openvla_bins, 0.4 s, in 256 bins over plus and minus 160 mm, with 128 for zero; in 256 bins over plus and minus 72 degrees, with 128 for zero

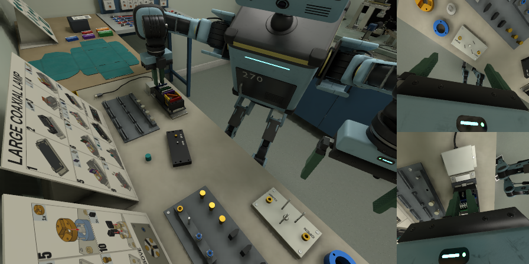R -163 -209 798, -6 70 71, 81 -38 45, 16. L 257 100 347, -5 71 70, -85 -40 34, 110. Base. Camera 1349, 6 -71 -70

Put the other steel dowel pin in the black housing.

88 124 112 128 128 128 38 128 128 128 128 128 128 255 128 128 128
